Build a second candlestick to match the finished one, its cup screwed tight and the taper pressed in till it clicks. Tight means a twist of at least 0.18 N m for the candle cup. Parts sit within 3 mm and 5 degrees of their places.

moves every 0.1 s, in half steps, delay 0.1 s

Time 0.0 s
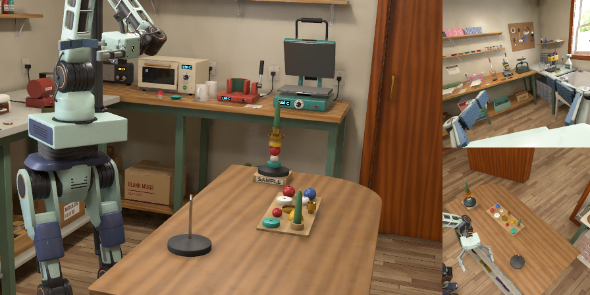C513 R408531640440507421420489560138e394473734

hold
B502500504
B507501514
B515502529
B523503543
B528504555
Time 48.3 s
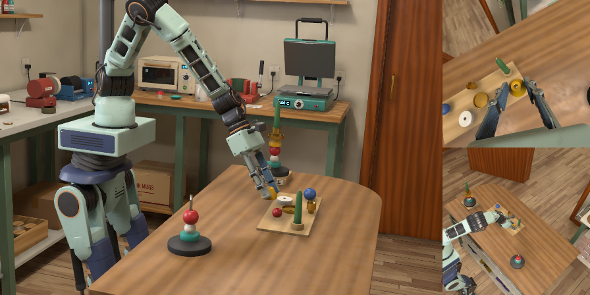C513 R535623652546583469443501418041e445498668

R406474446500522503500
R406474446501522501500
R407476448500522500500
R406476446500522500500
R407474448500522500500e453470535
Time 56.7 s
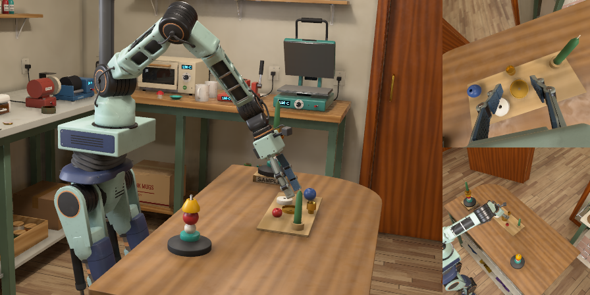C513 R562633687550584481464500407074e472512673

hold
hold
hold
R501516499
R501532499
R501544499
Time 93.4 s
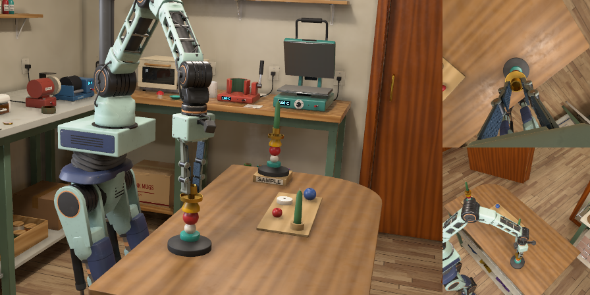C513 R486610613500600500429500429027e455493680

hold
R501500501500498500514
R501500501500498500511
hold
R499500499500500500500
R499500499500494500500
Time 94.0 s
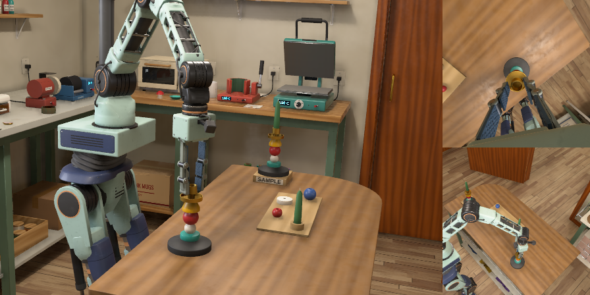C513 R486610614500600500430500429039e455493680

R499500499500456500500
R500500500500416500500
R500500500501400499500
R500500500501394499500e471500481
R499500499500394500500
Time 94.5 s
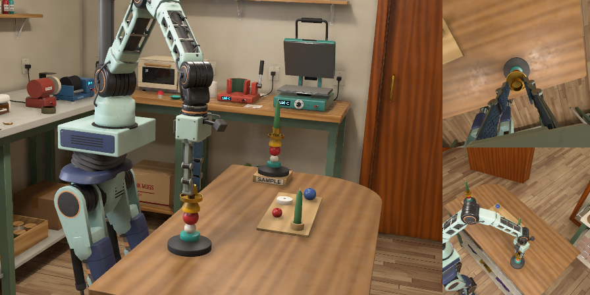C513 R486610614500600500483500401039e450493677

R499500499500396500500
R500500500501396499500
R500500500501394499500e469502480
R500500500501396499500
R500500500500394500500
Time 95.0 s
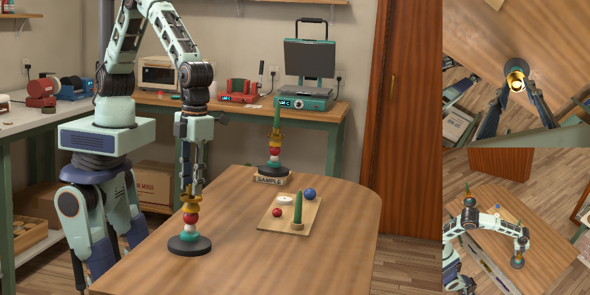C513 R486610613500600500574500432039e443493673

R501500499499396499500
R500500500500394497500
R499500501501398499500e471508481
R500502500500396500500
R501502499500394500500
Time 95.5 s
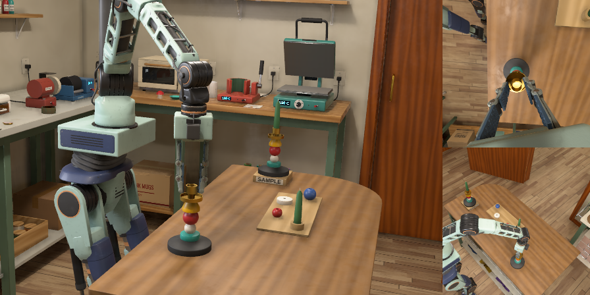C513 R486610613500600500597500524039e436495669

R500500500500396500500
R500498500500396500500e471512481
R499500501501396499500
R500500500501396499500
R500500500500394500500
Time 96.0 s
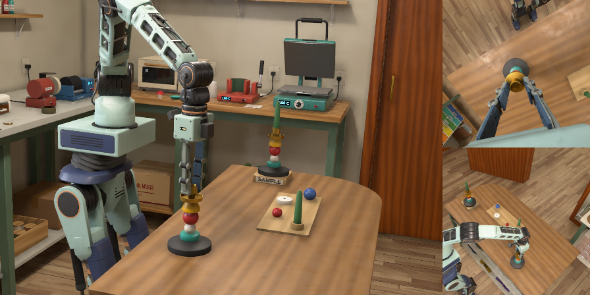C513 R486610613500600500533500594039e429498664

R500500500500396500500
R500500500500394500500e471518478
R499502499501396499500
R500502500500396497500
R500500500499394499500
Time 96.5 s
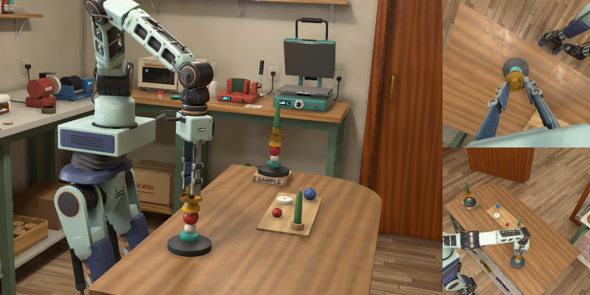C513 R486610613500600500440500580039e422502658

R500500500500402500500
R500500500500440500500
hold
R500500500500498500500
R500500500500500500462
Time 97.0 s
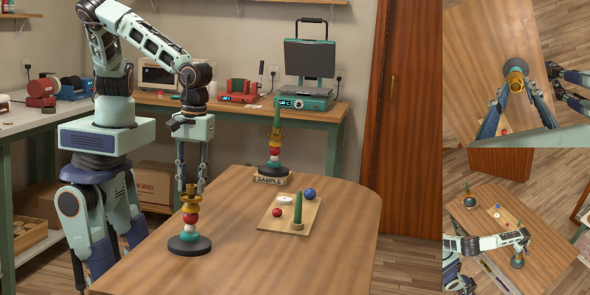C513 R486610613500600500406500534039e419505656

hold
hold
hold
R499500501
hold
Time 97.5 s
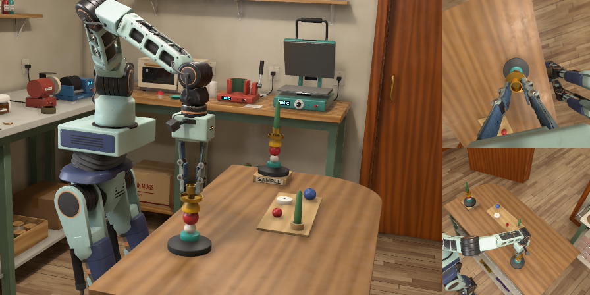C513 R486610613500600500406500534028e419505656

R499500501500508500500
R499500501500544500500e506496503
R499500501501584501500
R499500501501602501500
R499500501501606501500
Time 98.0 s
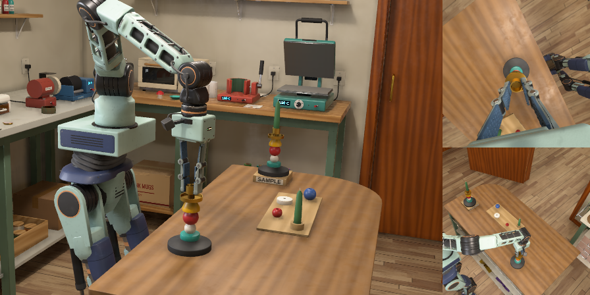C513 R486610613500600500428500570027e422502659

R500500503501604501500
R500500503501606501500e527486516
R501500501501604501500
R500500500501604501500
R500500500501604501500
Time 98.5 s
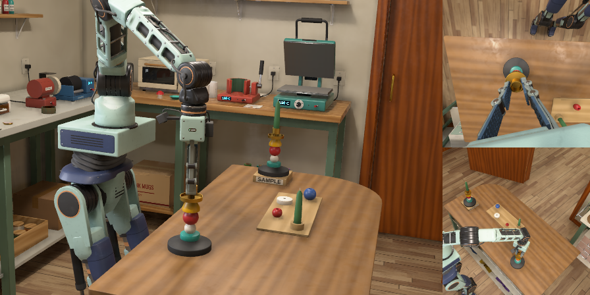C513 R486610613501600499519501598027e429497664

R500500500501606501500
R500500500501604501500e524494513
R500500500501604501500
R500500500501606501500
R500500500500606500500
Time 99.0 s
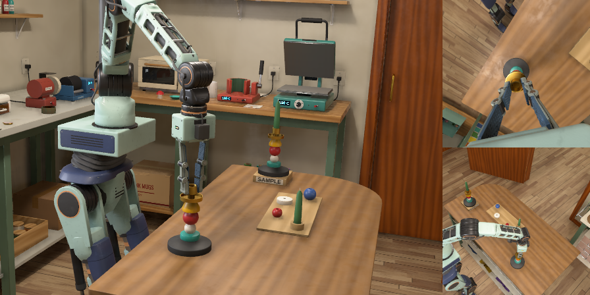C513 R486610613500600500593500538027e437495669

R500500500500604500500
R500500500501604501500e524494513
R500500500500606503500
R500500500500606503500
R500502500500602503500e522500514
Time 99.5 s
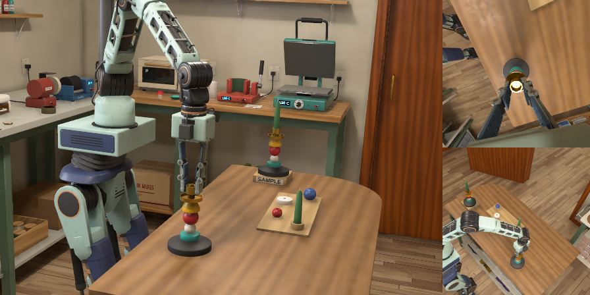C513 R486610613501600500582499443027e444493673

R500502500500604503500
R500500500501606501500
R499500501501608501500
R500500503501604501500
R501500501501606501500e524502510
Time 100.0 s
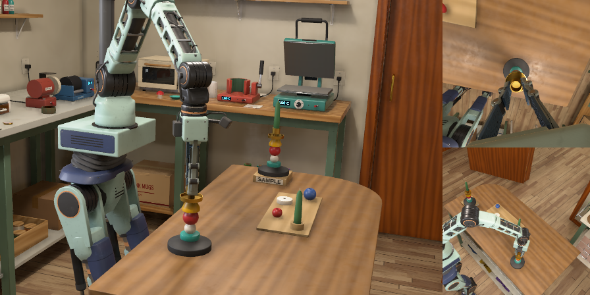C513 R486610613501600500497500400027e451493678

R501500501501604501500
R500500500501596501500
R499500501501562501500
hold
hold
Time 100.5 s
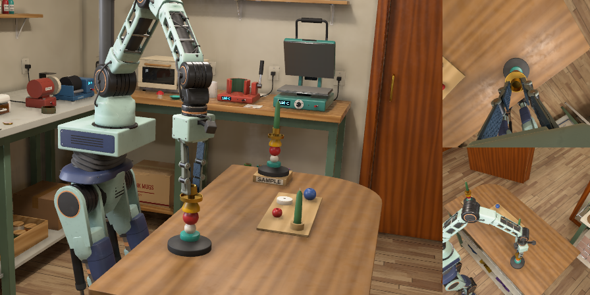C513 R486610613500600500429500430027e455493680

hold
R500500503500500500514
R500500503500500500511
R500502500
hold
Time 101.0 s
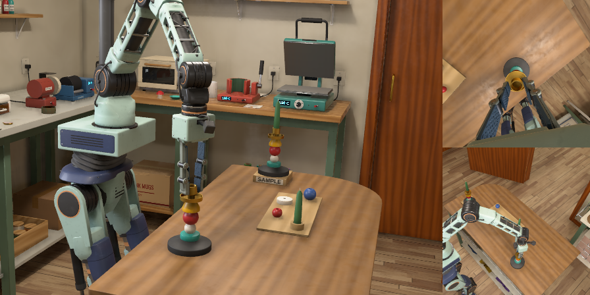C513 R486610614500600500429500430039e455493680

R501500499501476501500
R500498500500434500500
R499500499500406500500
R499500499501398499500e471498481
R500500500501396499500
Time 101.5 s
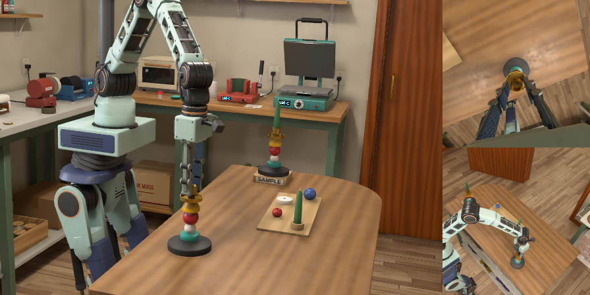C513 R486610613500600500464500407039e453493679

R500500500500396500500
R500500500500394500500
R500500500501394499500
R499500499501398499500e469504483
R500500500500398500500
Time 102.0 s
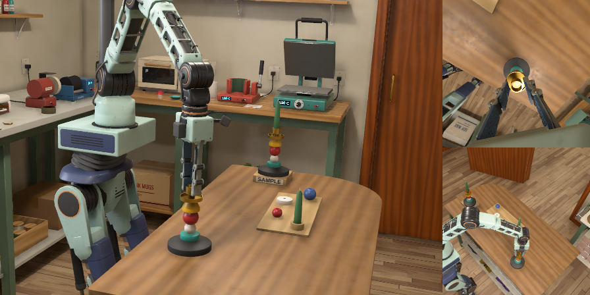C513 R486610613500600500566500425039e444493673

R500500500500396500500
R500500500501396499500
R500500500501396499500e469506480
R500500500501398499500
R500500500501396499500
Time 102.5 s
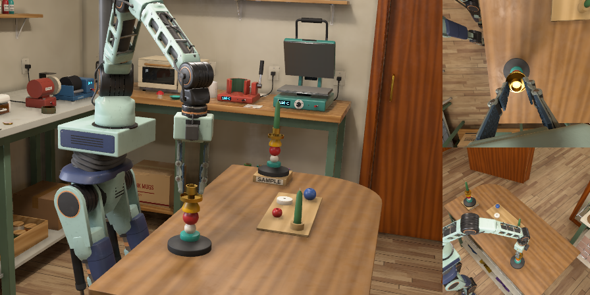C513 R486610613500600500599500514039e437495669

R500500500499394499500
R500500500499396499500
R500500500500396500500e471514478
R500502500500396500500
R499502499501394499500
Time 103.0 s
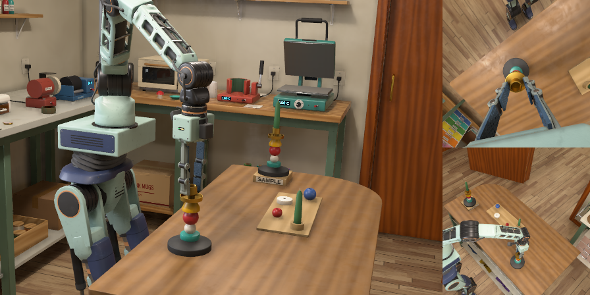C513 R486610613500600500542500591039e430497664

R499500501501398499500
R500500500500396500500
R500500500500396500500e473520481
R500500500500396500500
R499500499500396500500
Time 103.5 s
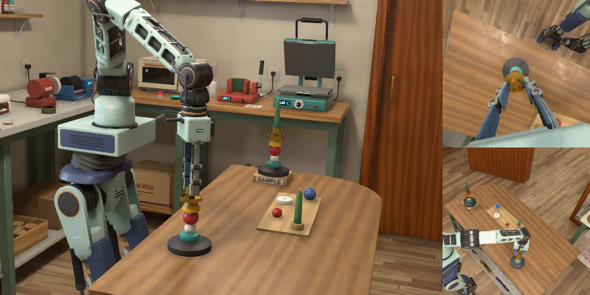C513 R486610613500600500448500586039e423502659

R500500500501394499500
R501500501501418499462e475520483
R500500500499462499500
hold
hold
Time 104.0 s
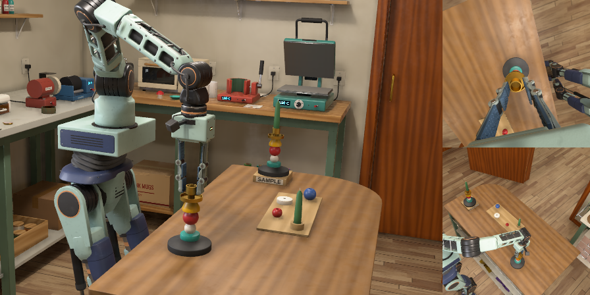C513 R486610613500600500406501534029e418505656

hold
hold
R499500501501526501500
R499500501501570501500
R499500501501602501500
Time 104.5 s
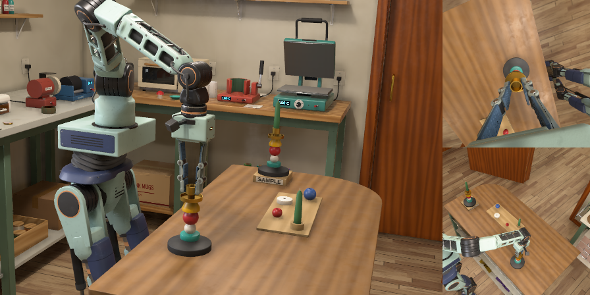C513 R486610613501600500412501548028e420504657

R499500501501608501500
R499502501501608501500e527484516
R499502501501612501500
R499502501503612503500
R499502501503610503500
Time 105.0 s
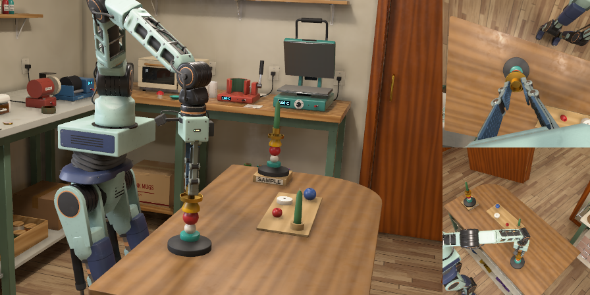C513 R486610613501600499496501600028e428498663

R499502501501610501500e528490515
R499502501501612501500
R499502501501612501500
R499502501501610501500
R499502501501612501500e525494515
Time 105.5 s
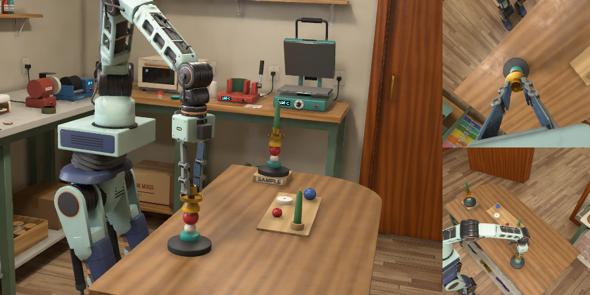C513 R486610613500600500584500554028e436495668

R500502503501610501500
R500502503501608501500
R500504503501612501500
R500504503501608501500
R500506503501600501500e524498510
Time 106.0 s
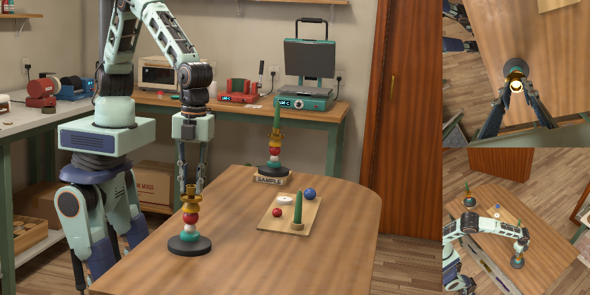C513 R486610613501600500589499454028e443493673

R501506501501590501500
R501506501501580501500
R501506501501566501500
R501506501501556501500
R501506501501546501500
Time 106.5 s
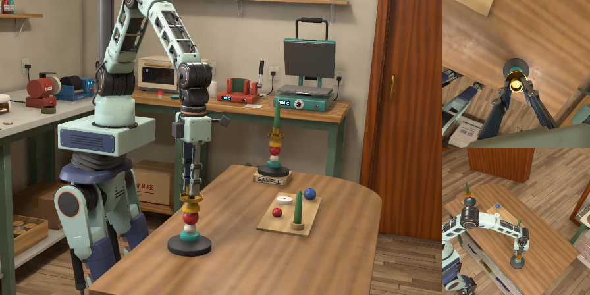C513 R486610613501600499533499405028e448493676

R501506501501538501500
R501506501501532501500
R501506501501528501500e503504497
R501506501501524501500
R501506501501520501500
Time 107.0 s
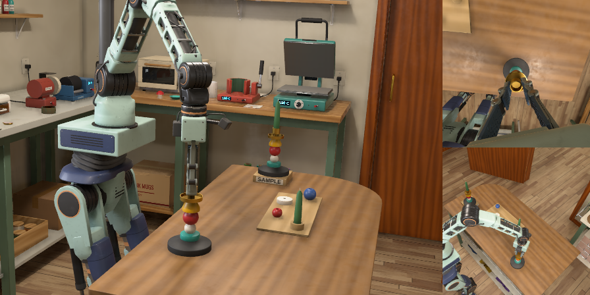C513 R486610613500600499502499400028e449493677

R501506501501514501500
hold
hold
R500500500500500500500
hold
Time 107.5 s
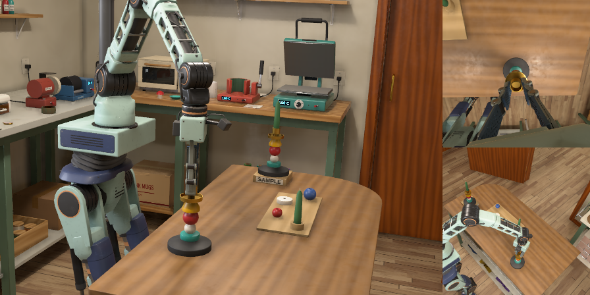C513 R486610613500600499494499400028e450493677

hold
hold
R500500500500500500516
hold
hold
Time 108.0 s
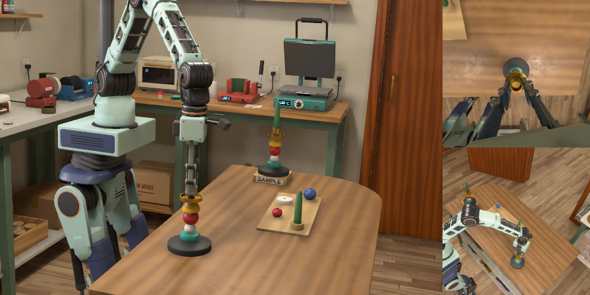C513 R486610613500600499494499400040e450493677

hold
hold
hold
R500488500
R504476504501502499494
R520462514500504494500
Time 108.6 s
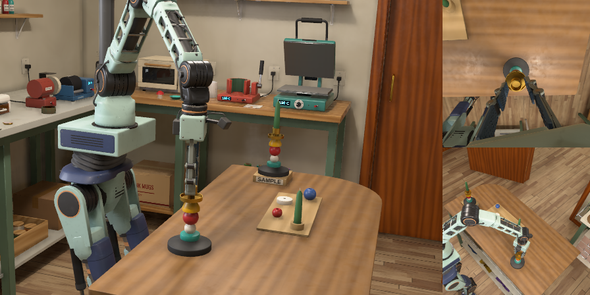C513 R486608614500600500493500400043e449492678

R539462526497506491500
R562484543496510487500
R577516554496514482500
R584530558496516479500
R583530556495514480500
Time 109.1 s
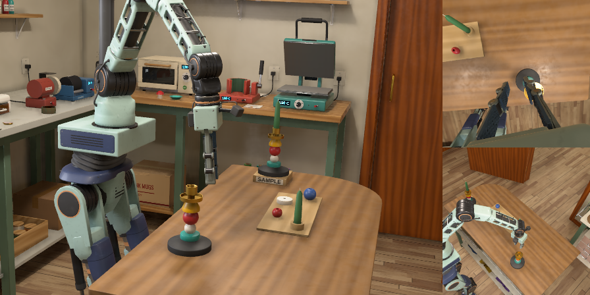C513 R503607625514599496483498401038e451488685

R585530559493514479500
R584528558493514479500
R584530561493516479500
R581530558495516480500
R583530556496514479500
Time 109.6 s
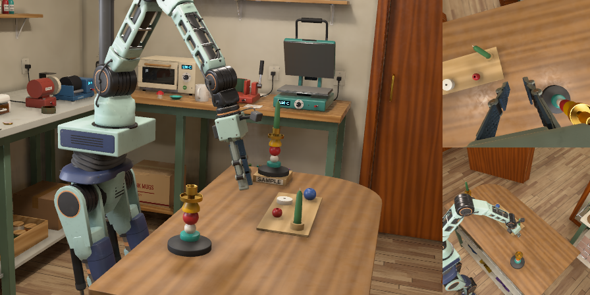C513 R526615641531594487469497405038e458488691

R585532554495514477500
R587534549493514479500
R587538544495514480500
R576536532496512482500
R560530522496510484500
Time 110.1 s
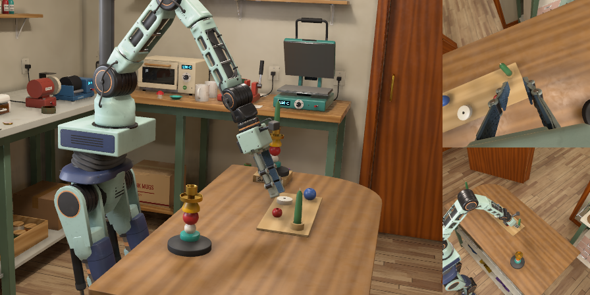C513 R548624653545586478456500410038e470495694

R539520512496506490500
R525512506497504494500
R513506502
R503502500
hold
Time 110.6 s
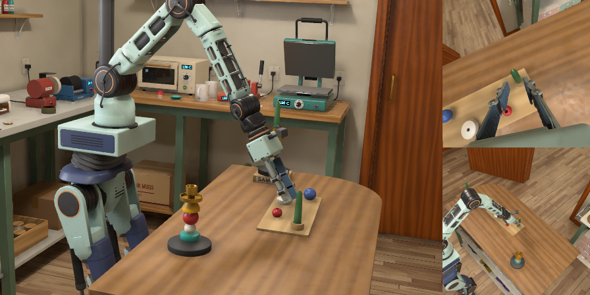C513 R555627655549583474453500412038e475498695

hold
hold
R507512493
R517526486
R524542482
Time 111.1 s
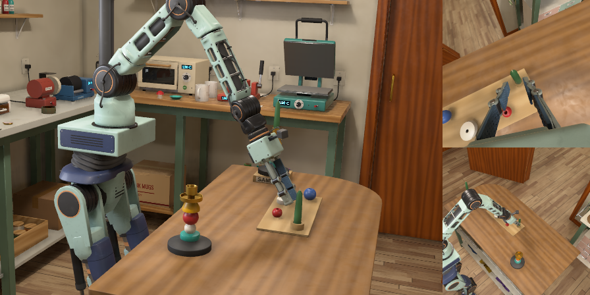C513 R556630653549583474453500412038e477501693

R526546483
R521538488
R516524493
R507512499
R503502500
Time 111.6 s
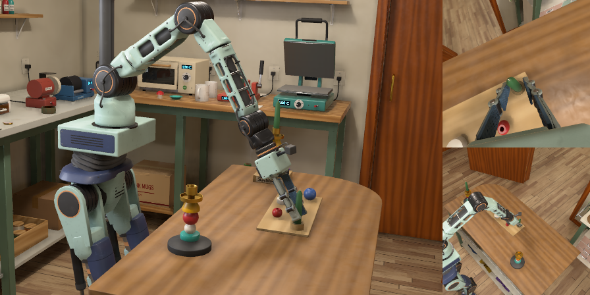C513 R562638650549584474453500412038e482509690

hold
R499500499501500499462
hold
R500500500
hold
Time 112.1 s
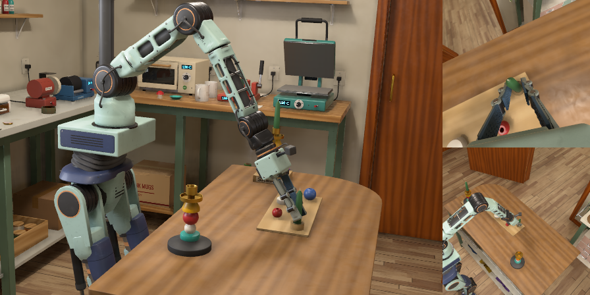C513 R561638650549583475453501412022e482509689

hold
hold
hold
hold
R500486500
